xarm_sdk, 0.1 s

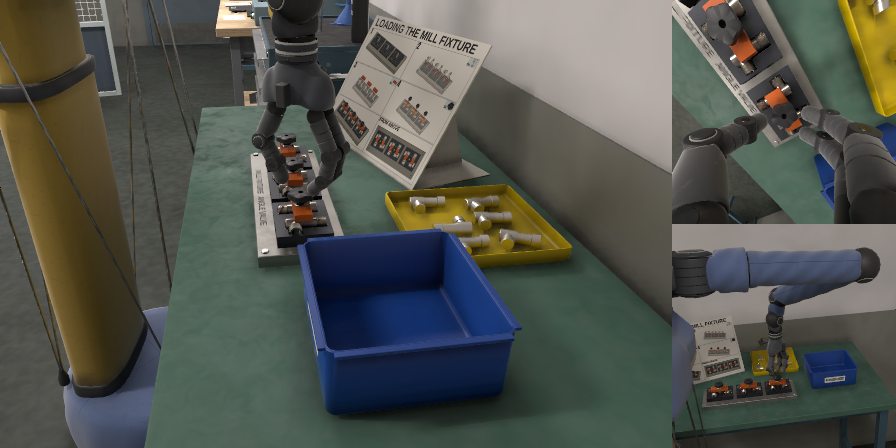R 446 -461 113, 0 0 -100, 89 -46 0, 43, tips 0 -33 176, 15 32 178, -15 32 178. Base. Camera 485 -1256 456, 2 88 -47, 100 -2 0
arm.set_servo_cartesian([445.6, -461.5, 112.7, -179.8, -0.2, 62.9])
arm.set_gripper_position(238)
arm.move_thumb(0.0, -33.3, 176.3)
arm.move_index(15.2, 31.9, 177.6)
arm.move_middle(-15.2, 31.9, 177.6)
base.move(0.0, 0.0, 0.0)

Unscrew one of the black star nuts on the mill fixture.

arm.set_servo_cartesian([447.3, -461.3, 99.1, -179.8, -0.3, 62.6])
arm.set_gripper_position(241)
arm.move_thumb(0.0, -33.6, 176.3)
arm.move_index(15.2, 32.3, 177.7)
arm.move_middle(-15.2, 32.3, 177.7)
base.move(0.0, 0.1, 0.0)
